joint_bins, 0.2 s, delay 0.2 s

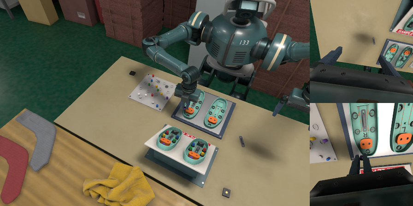R joints 92 24 -83 93 -88 98 62, 463 -66 80, -1 -1 -100, -13 99 -1, 10. L joints -31 139 39 78 130 -96 19, 471 342 271, -1 -1 -100, 0 -100 1, 110. Torso joints 262. Base. Camera 1094 148 897, -54 -33 -77, -52 86 -1

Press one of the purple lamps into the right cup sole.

126 127 126 129 125 125 131 0 128 128 128 128 128 128 128 255 128 128 128 128
